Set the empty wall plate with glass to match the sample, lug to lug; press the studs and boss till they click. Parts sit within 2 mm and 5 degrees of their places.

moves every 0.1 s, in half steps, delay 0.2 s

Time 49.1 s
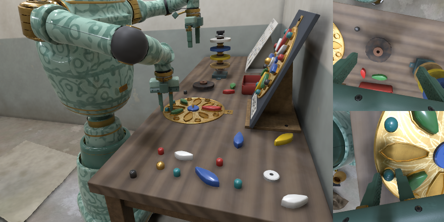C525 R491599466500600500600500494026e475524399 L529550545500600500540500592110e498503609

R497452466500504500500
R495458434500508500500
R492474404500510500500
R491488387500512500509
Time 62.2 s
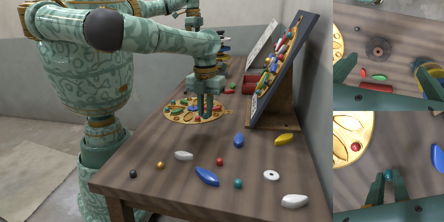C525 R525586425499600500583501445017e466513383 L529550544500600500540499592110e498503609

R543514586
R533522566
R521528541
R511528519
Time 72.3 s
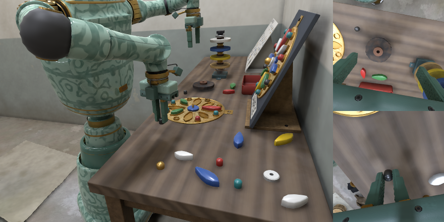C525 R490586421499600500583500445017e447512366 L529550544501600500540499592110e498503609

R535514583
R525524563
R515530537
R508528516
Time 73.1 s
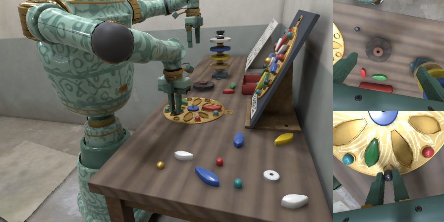C525 R500593448500600500583500445017e468520386 L529550544500600500540500592110e498503609

hold
R499500498
hold
R497500499
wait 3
R500502500
R500506500
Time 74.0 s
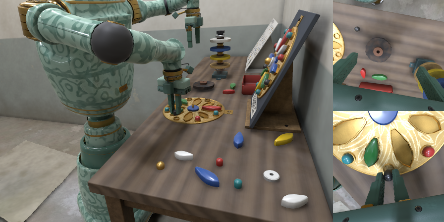C525 R500594448500600500583500445017e467520386 L529550544500600500540500592110e498503609

R500508500
R502508499
R500508500
R500508500
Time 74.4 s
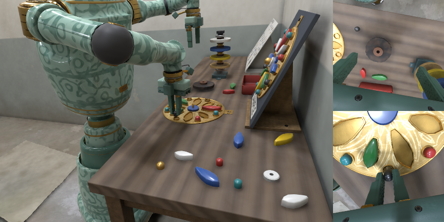C525 R500595448500600500583500445017e467521386 L529550544500600500540500592110e498503609

R500506500
R500506500
R498508501
R498510501
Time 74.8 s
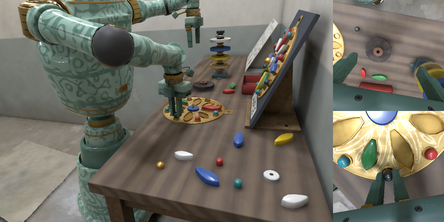C525 R500597448500600500583500445017e467522387 L529550544500600500540500592110e498503609

R500510500
R500512500
R499516498
R499516498
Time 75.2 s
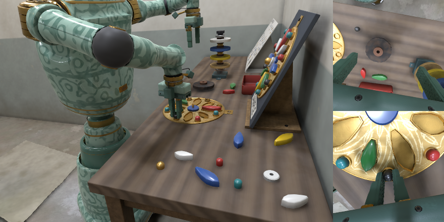C525 R500598448500600500583500445017e467523387 L529549545501600500540500592110e498503609

R497512499
R497508499
R497502499
R499498498
R499496498
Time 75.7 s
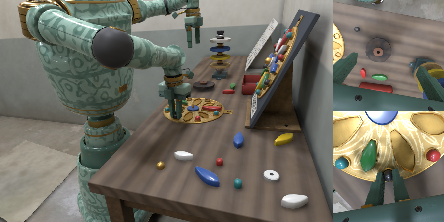C525 R500599448500600500583500445017e467523387 L529550545500600500540500592110e498503609

R499494498
hold
hold
R498498501
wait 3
R497498499500500500510
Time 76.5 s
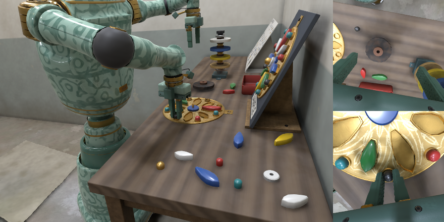C525 R500599448500600500583500445017e467523387 L529550544500600500540500592110e498503609

R497498499500500500509
R500500500
hold
R500492500
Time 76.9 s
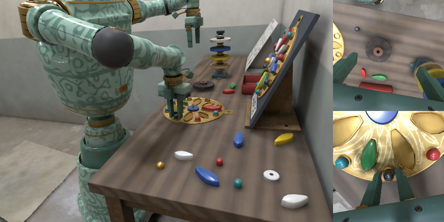C525 R500598448500600500583500445026e467523387 L529550544500600500540500592110e498503609

R499466498
R498442490500502500500
R493428466500504500500
R488432437500506500526
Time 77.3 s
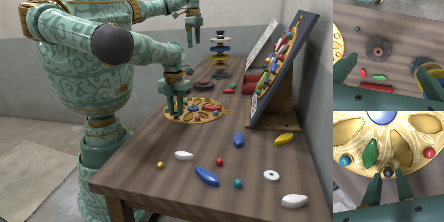C525 R500594448500600500583500444026e467521386 L529550544500600500540500592110e498503609

R483454404501508502500
R479478381499508503500
R475492372498508501500
R476498370498508501500
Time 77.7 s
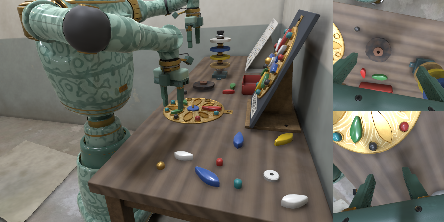C525 R498582431500600501580500440052e459512375 L529550545500600500540500592110e498503609

R477500372500508500500
R477500372500508500500
R477500372498508501500
R477500372498508501500
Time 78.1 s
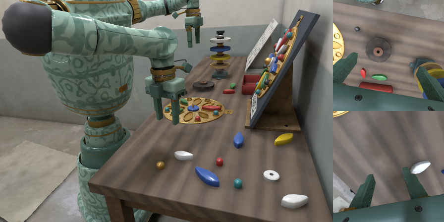C525 R493581403501600501576500436052e439508362 L529550544500600500540500592110e498503609

R477500372498508501500
R476500370498508501500
R476500370498508501500
R478500373498508501500
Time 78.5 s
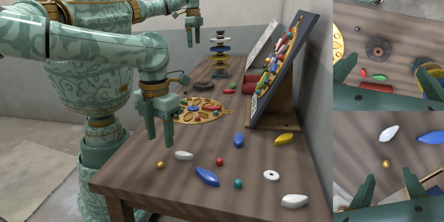C525 R489581374500600500572500431052e422507357 L529550544500600500540500592110e498503609

R479498377498506501500
R480498388498506501500
R483500404497506499500
R486500425497506499500
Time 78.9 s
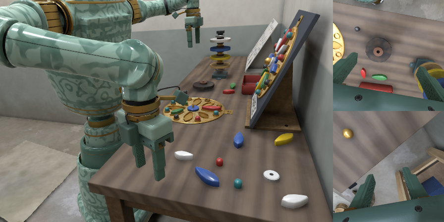C525 R485581346500600501569501427052e415507355 L529550544500600500540500592110e498503609

R490500447
R494498465
R499498483
hold
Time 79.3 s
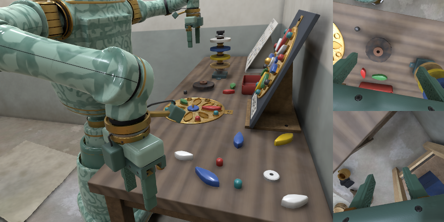C525 R482581331500600500566500425052e416508355 L529550544500600500540500592110e498503609

hold
hold
hold
hold
R501500502
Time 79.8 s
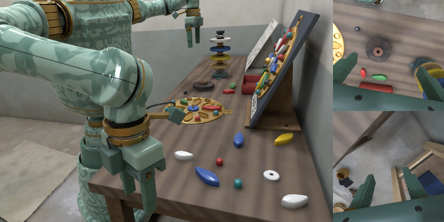C525 R482581330500600500566500425052e416508356 L529550544500600500540500592110e498503609

hold
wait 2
B501499505
B502496518
B504493533
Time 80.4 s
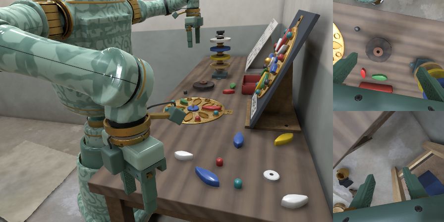C525 R482581330500600500566500425052e416508356 L529550544500600500540500592110e498503609

B506490546
B508487556
B509486564
B509485569
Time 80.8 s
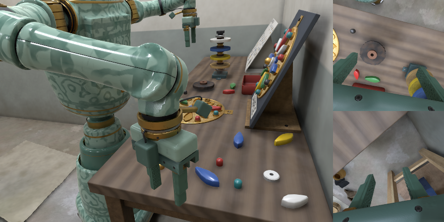C525 R494581333500600500571499430052e430508353 L525549550500600500533500594110e488503614

B509485569
B509486566
B508487559
B507489548
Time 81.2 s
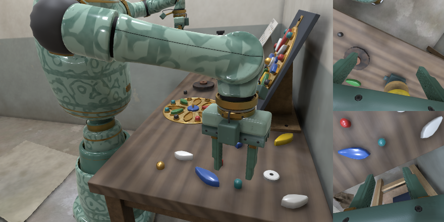C525 R531581348500600500585500448052e460508352 L512550566500600500511500599110e464503619

B505492535
B502496520
hold
hold
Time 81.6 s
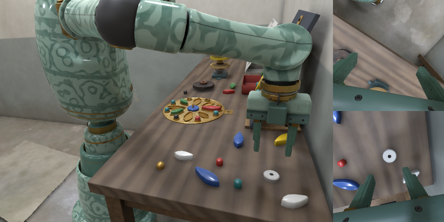C525 R553581361500600500592500461052e483508356 L502550575500600500496500600110e446503620

hold
hold
R500514500
R499530498
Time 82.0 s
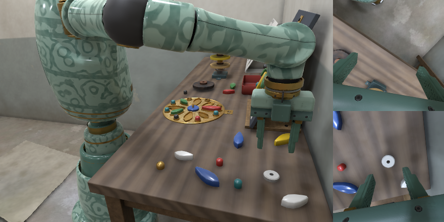C525 R554581363500600500593500462052e484508356 L501550575500600500495500600110e444503620

R499542498
R500544500
R500538500
R500528500
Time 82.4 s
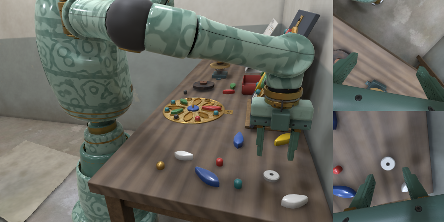C525 R554587362500600500593500462052e485510357 L501550575500600500495500600110e444503620

R499514498
hold
R498500501
hold
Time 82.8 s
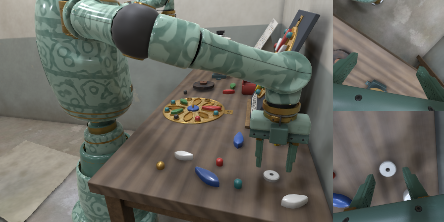C525 R554594362500600500593500462052e486513358 L501550575500600500495500600110e444503620

hold
R498510501
R496520502
R498524501
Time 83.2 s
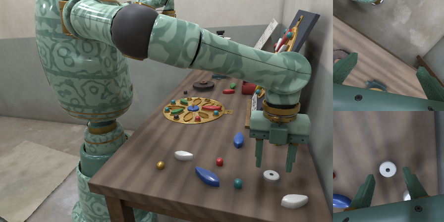C525 R554594362500600500593500462052e486513358 L501550575500600500495500600110e444503620

R500520500
R498516501
R498510501
R500506500
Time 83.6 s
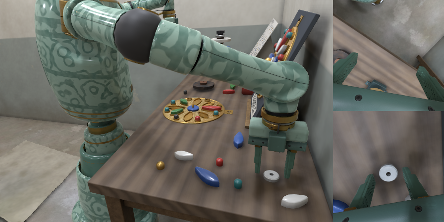C525 R554599363500600500593500462052e487516359 L501550575500600500495500600110e444503620

R500504500500500500476
hold
hold
hold
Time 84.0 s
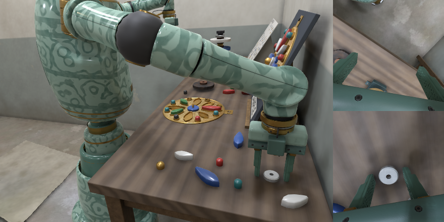C525 R554601363500600500593500462044e487517360 L501550575500600500495500600110e444503620

R498496501
R498478501
R497458508
R489446532
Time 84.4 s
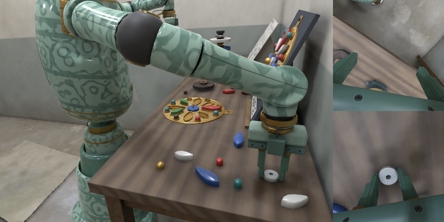C525 R554600363500600500593500462034e487516359 L501550575500600500495500600110e444503620

R479446559
R472462586501500502500
R466482607
R463494617
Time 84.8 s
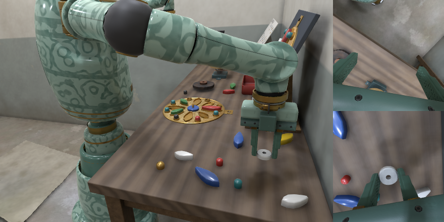C525 R551589372501600499593499462034e484511356 L501550575500600500495500600110e444503620

R461498618
R461500618
R461502618e533500524
R462500620
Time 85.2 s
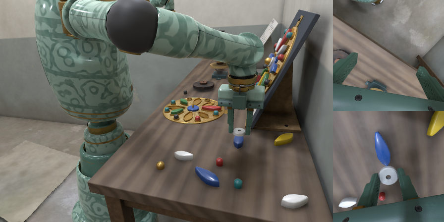C525 R542587397500600499593499462034e485511357 L501550575500600500495500600110e444503620

R461500618
R461500618
R462500615
R462498615
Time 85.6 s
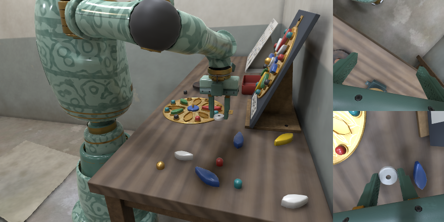C525 R533588423500600499593500462034e494512364 L501550575500600500495500600110e444503620

R462498615
R464500610
R466502600
R471506584
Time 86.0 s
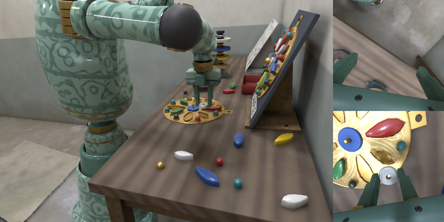C525 R525588448500600499593500462034e505515378 L501550575500600501495499600110e444503620

R477508568
R485512547
R490516527
R494510512
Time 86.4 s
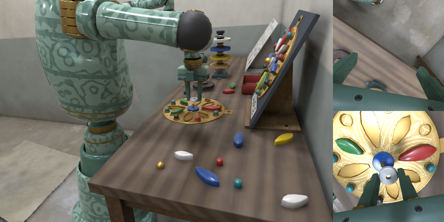C525 R519589466500600499593500462034e513519394 L501550575500600501495500600110e444503620

hold
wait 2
R499502498
R501504497
R501506497
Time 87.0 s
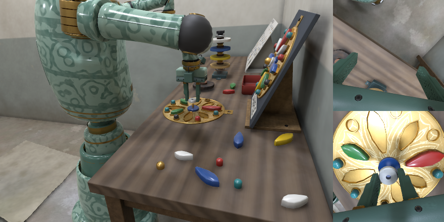C525 R518591468500600500593500462034e514521397 L501550575500600500495500600110e444503620

R499508498
R500510500
R500510500
R498510501
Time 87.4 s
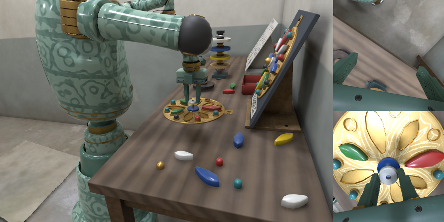C525 R518593468500600500593500462034e513521397 L501550575500600500495500600110e444503620

R497510499
R499508498
R500508500
R498510501
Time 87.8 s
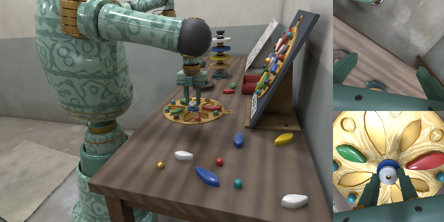C525 R518595468500600500593500462034e513523398 L501550575500600500495500600110e444503620

R497510499
R499506498
hold
R500502500
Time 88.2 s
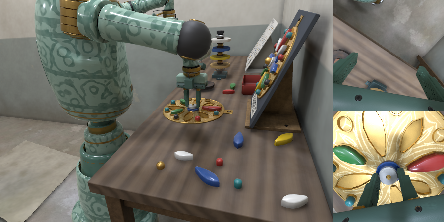C525 R518597468500600500593500462034e513524398 L501550575500600500495500600110e444503620

hold
hold
R500500500
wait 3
R500500500500500500510
R500500500500500500509
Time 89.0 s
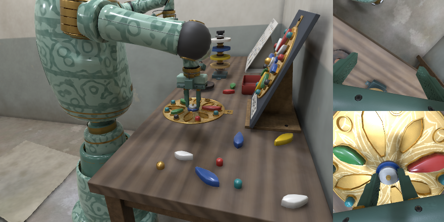C525 R518598468500600500593500462034e513524398 L501550575500600500495500600110e444503620

hold
hold
R497490499
R498472496
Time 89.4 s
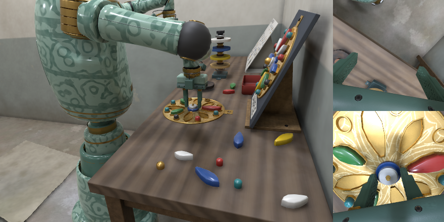C525 R518598468500600500593500462043e513524398 L501550575500600500495500600110e444503620

R497460484
R492458455
R488464424
R487478398
